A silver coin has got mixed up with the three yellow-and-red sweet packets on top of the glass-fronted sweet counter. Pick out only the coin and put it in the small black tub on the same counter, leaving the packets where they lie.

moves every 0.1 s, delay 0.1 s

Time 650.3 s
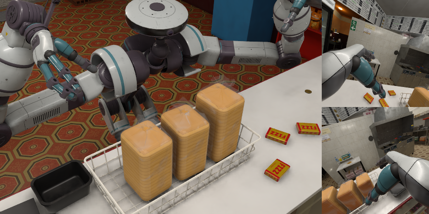C537 R450613428577561481488484402119t521486652i530630654m506630655e354684461 L614606499464549420430542557119t521513652i530370654m506370654e651690607

hold
Li499500500m500502500
Li497500500m500524498
Li494500500m500554482
Li493500499m502566454
Lm503548449
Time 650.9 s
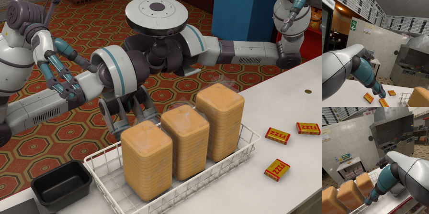C537 R450613428577561481488484402119t521486652i530630654m506630655e354684461 L614606499464549420430542557095t521514652i524372654m506425635e651690607

Lm502521463
hold
Lm500502492
Li499501500m500500494
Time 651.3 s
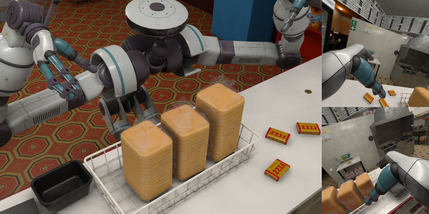C537 R450613428577561481488484402119t521486652i530630654m506630655e354684461 L614606499464549420430542557083t521514652i522375654m508446597e651690607

L500502500501499499500t500497501i499504500
L499506500503497496500t500493501i500507500
L499510501506495493500t500490501i500507499
L499514501508493492500t500489501i500507499
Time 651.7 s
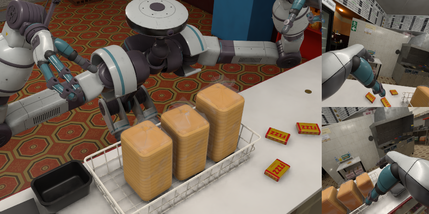C537 R450613428577561481488484402119t521486652i530630654m506630655e354685461 L614609499470554421430543556071t522507653i522384655m508445593e651688608

L499516501509492491500t500490500i500507499
L500518500510491490500t500490500i500508500
L501519500511491489500t500489500i500510496
L502520501511491489500t500491498i501510490
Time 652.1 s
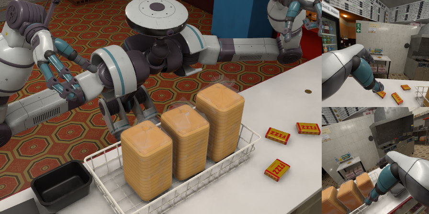C537 R450613428577561481488484402119t521486652i530630654m506630655e354684461 L615617499489568427429546554053t522494653i522395654m508445593e651683608

L504521501511491489500t500490493i502510485
L505522502511491489500t502490486i503509485
L507525503511491489500t502489482i502509490
L509529504511491489500i502509496
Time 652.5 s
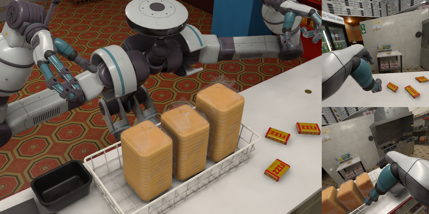C537 R450613428577561481488484402119t521486652i530630654m506630655e354684461 L618627501510578439430549551032t524479640i525409636m508445593e651679608

L512534506512492489500t500493493i500503499
L515539508512494489500t500496498i500504500e498504519
L518542510512496490500i500502500e496505528
L519542513512497492500
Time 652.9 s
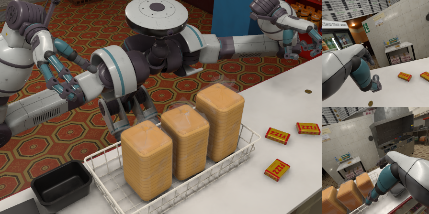C537 R450613428577561481488484402119t521486652i530630654m506630655e354685461 L626644504528584454433551553022t524473633i525415635m508445593e650681617

L519542515512500495500t500497500
L520542516513503499500t500499500i500501500
L519538517514505503500t501496499i501504499m500500498
L518534518514506506500t500499500i500500501m501500500
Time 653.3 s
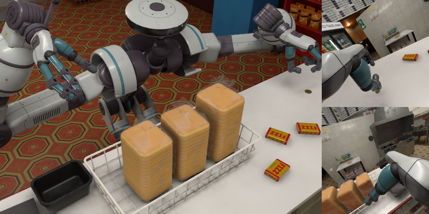C537 R450613428577561481488484402119t521486652i530630654m506630655e354685461 L634662512530591470436542564019t524471633i526416635m508445592e647684633

L515529516513506508500t500499500i500501500m500500501
L513524515512507510500t500499500i500498500
L510518513511507511500i500499500
L508513510509505510500t500499500
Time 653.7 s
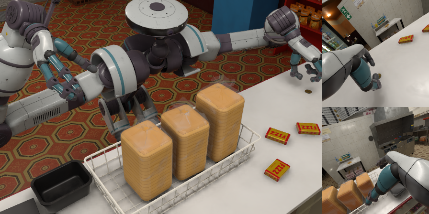C537 R450613428577561481488484402119t521486652i530630654m506630655e354685461 L639673519515598485439521577018t524469633i526416635m508446593e643683643

L506509507507504508500
L504507505505503506500
L502504503503502504500
L500501502
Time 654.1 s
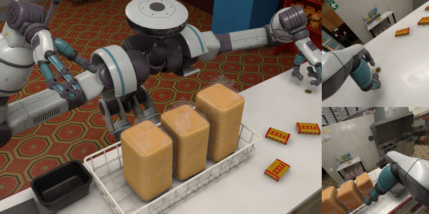C537 R450613428577561481488484402119t521486652i530630654m506630655e354685461 L641676522505600493441509581017t524469633i526416635m508446593e643683644

hold
hold
hold
L501501498
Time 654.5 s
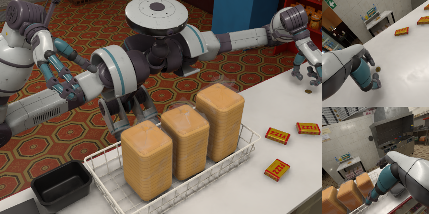C537 R450613428577561481488484402119t521486652i530630654m506630655e354685461 L640676522505600493441509581017t524469633i526416635m508446593e643683644

L501503497501500500500
L501505497501500501500
L501505497501500501500e501500496
L501504497501499501500e501499497
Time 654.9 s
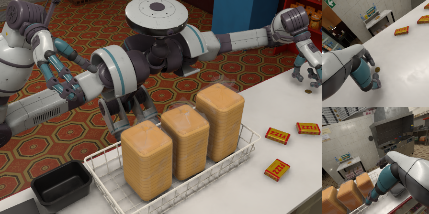C537 R450613428577561481488484402119t521486652i530630654m506630655e354684461 L641678521504600494441507581017t524469633i526416635m508446593e643684643

L501504496501499501500
L501504496502500501500
L501505496
L501504496
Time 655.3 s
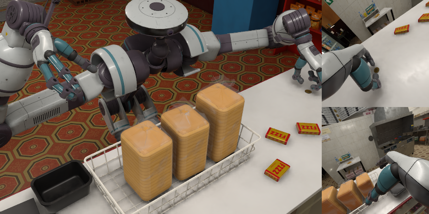C537 R450613428577561481488484402119t521486652i530630654m506630655e354685461 L641679519503600496441505581017t524469633i526416635m508446593e644684641

L501504497501500500500
L501504498
L502505498
L503505499
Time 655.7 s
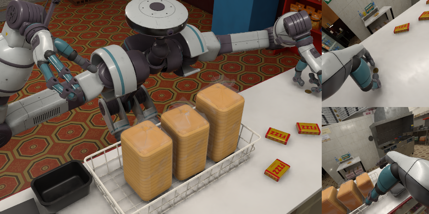C537 R450613428577561481488484402119t521486652i530630654m506630655e354685461 L642681518503600497441504581017t524469633i526416635m508446593e645685639

L503504499500500501500
L503504499
L503504499500500500500
L504504499
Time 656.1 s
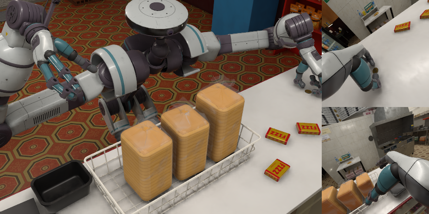C537 R450613428577561481488484402119t521486652i530630654m506630655e354685461 L643683518502600497441503581017t524469633i526416635m508446593e644685640

L504504499
L503504499
L503504499
L503505498
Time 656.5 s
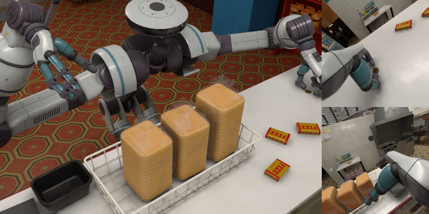C537 R450613428577561481488484402119t521486652i530630654m506630655e354685461 L644685517502600497441504581017t524469633i526416635m508446593e644686641

L499500500
Li499498501
hold
hold
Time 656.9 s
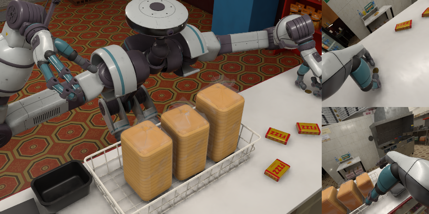C537 R450613428577561481488484402119t521486652i530630654m506630655e354685461 L644684517502600497441503581017t524468633i525416635m508446593e644686640

Li500499500
hold
Lt500497500i501503500
Lt500495500i501505500
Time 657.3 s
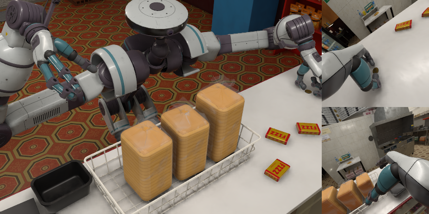C537 R450613428577561481488484402119t521486652i530630654m506630655e354685461 L644684517502600497441503581017t524468633i526416635m508446593e644686640

L500501500
L500502500i500505500
L500503500i500505500
Lt500499500
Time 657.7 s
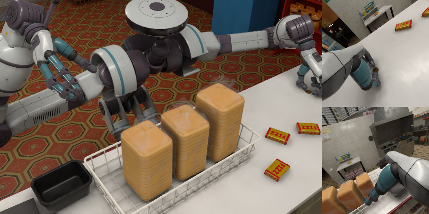C537 R450613428577561481488484402119t521486652i530630654m506630655e354685461 L644685517502600497441504581009t524464633i526422635m508446593e644686641

Lt500498501i501504501
Lt500502501i500499501
Lt500500499i500501500m500500499
Lt500498499i500502499m500501496
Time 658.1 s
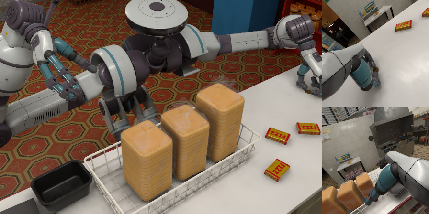C537 R450613428577561481488484402119t521486652i530630654m506630655e354685461 L644685517502600497441504581008t524464633i527424635m508446593e644686641

hold
Lt500497499i500503499m500500496
Lm501500496
hold
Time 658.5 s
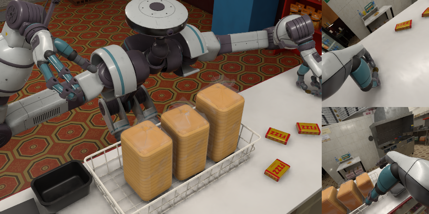C537 R450613428577561481488484402119t521486652i530630654m506630655e354685461 L644685517502600497441504581008t524463633i526424635m508446588e644686641

Lt500497499m500500496
R498498499 L500501500
R491493498500500499500 L500498500m500500496
R482487496500501498500 L499492500
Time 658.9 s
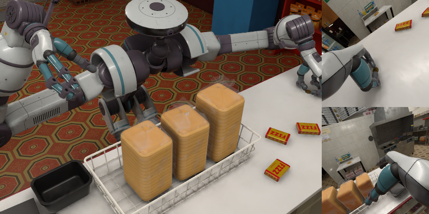C537 R449612427577561481488484402119t521486652i530630654m506630655e354685461 L644684517502600497441503581008t524463633i526424635m509446583e644686640

R472481494499501497500 L497486501498501499500m500499497
R468478494499501497500 L493480502496502498500
R473482496500501497500 L487473504493504497500
R482487497500501498500 L481467504489506497500
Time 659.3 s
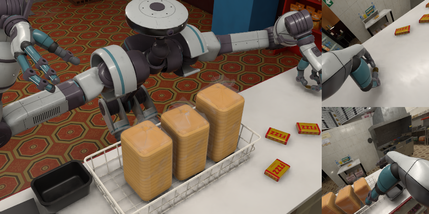C537 R437604425579557480486484402119t521486652i530630654m506630655e354684462 L641676518505600491444510582008t524463633i526424635m509445581e644684641

L476463505486507496500
L472461505484507496500
R500500500 L468460504483508496500
L466460502484508496500
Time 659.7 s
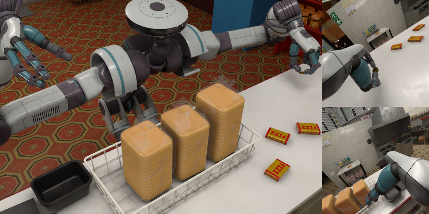C537 R435602424580557479486484402119t521486652i530630654m506630655e353683462 L630659519509595469454531583008t524463633i526424635m509445581e641680650

L464461500484508497500
L463462497485507498500e500496502
L462464494487506499500e507499486
L461466491489505501500e513501470
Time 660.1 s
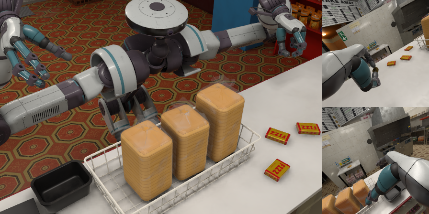C537 R435602425580557479486484402119t521486652i530630654m506630655e353683462 L616645518509587451463549579008t524463633i526424635m509445581e640679651

L460468488491503502500e518500452
L459470485494502503500e520494440
R500501499 L457474481496501504500
L456475479497500504500
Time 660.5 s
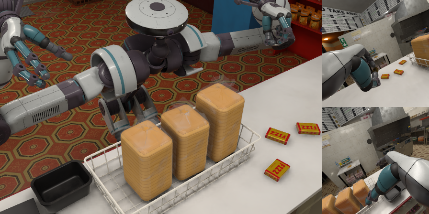C537 R435602425579557479486484402119t521486652i530630654m506630655e353683462 L596630511504580441464557574008t524463633i526424635m509445581e649676624

L456478477499500505500
L456481475501499505500
L456485473502499505500
L456487472502499505500
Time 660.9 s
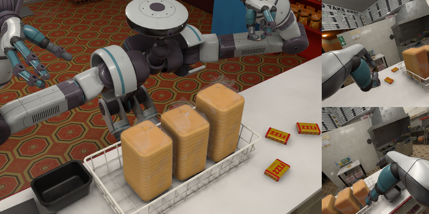C537 R435602425579557479485484402119t521486652i530630654m506630655e353683462 L577621501499581441459553574008t524463633i526424635m509445581e650663593

L456490471502499505500e486466442
L455493470502499505500e483463452
L456496469501499504500e481460465
L456499469501500503500e480467464
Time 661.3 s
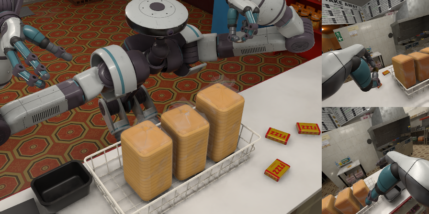C537 R435602424579557479485484402119t521486652i530630654m506630655e353683462 L558618488494583444454548575008t524463633i526424635m509445581e642647571

L457501469e478476457
L457504468500501502500e477483454
L458507468499502501500e475486457
L458509468498502500500e475489459
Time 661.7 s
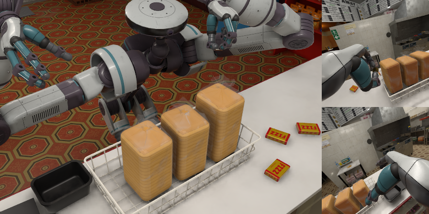C537 R435602424579557479485484402119t521486652i530630654m506630655e353683462 L539620474491583445454546576008t524463633i526424635m509445581e632638553

L457510469497503499500e474492460
L457511470497504498500e474494462
L458513469497504497500e474496464
L458514469496505496500e473497466
